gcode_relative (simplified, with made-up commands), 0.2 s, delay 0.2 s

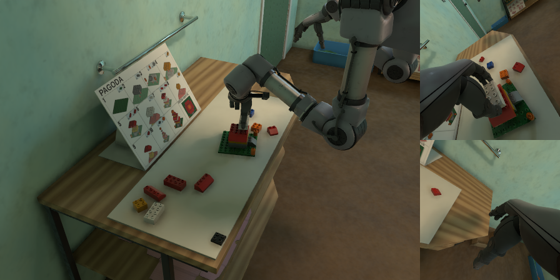R 401 -303 993, 1 -10 -100, 100 1 1, 96, tips 15 -12 123, 26 105 124, 5 106 125, -16 106 122, -40 102 103. L 370 178 875, -1 0 -100, -51 86 0, 58, tips 15 -10 125, 24 -82 125, 5 -82 125, -12 -43 55, -28 -40 51. Base. Camera -239 1089 1583, 52 -62 -59, -77 -64 0

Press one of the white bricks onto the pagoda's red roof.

T2 G91 G1 X-0.7 Y0.8 Z-3.9 A0.4 B0.3 C-0.5 S42.7
